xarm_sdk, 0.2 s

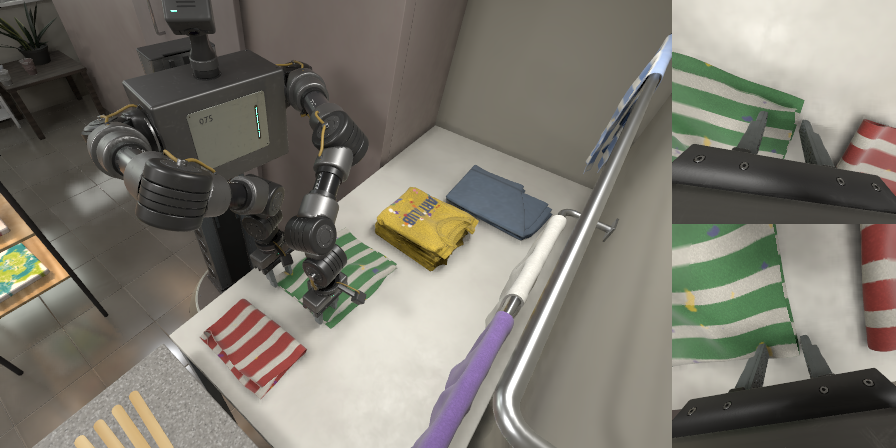R 408 -67 843, 14 7 -99, 15 -99 -4, 45. L 572 -45 843, 0 4 -100, 15 -99 -4, 45. Base. Camera 919 -364 1649, -50 49 -72, 67 74 4
right.set_servo_cartesian([408.4, -67.0, 842.9, -177.5, -8.8, 8.0])
right.set_gripper_position(352)
left.set_servo_cartesian([572.0, -44.7, 843.1, -177.5, -0.2, 8.3])
left.set_gripper_position(351)
base.move(0.0, 0.0, 0.0)

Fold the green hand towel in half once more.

right.set_servo_cartesian([407.8, -66.5, 833.7, -177.4, -8.8, 8.0])
left.set_servo_cartesian([572.2, -44.8, 832.9, -177.4, -0.2, 8.3])
